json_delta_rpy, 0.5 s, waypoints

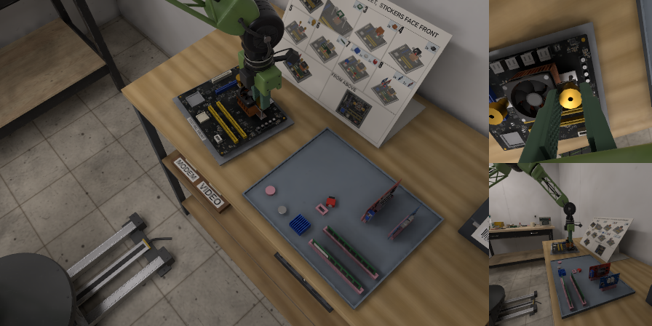R 1026 58 85, 0 0 -100, 25 -97 0, 24. Base. Camera 840 -574 850, 10 53 -84, 95 -30 -8

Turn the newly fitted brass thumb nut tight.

{"arm": {"position": {"x": -0.1, "y": 0.1, "z": 0.1}, "grip": 0.38}}
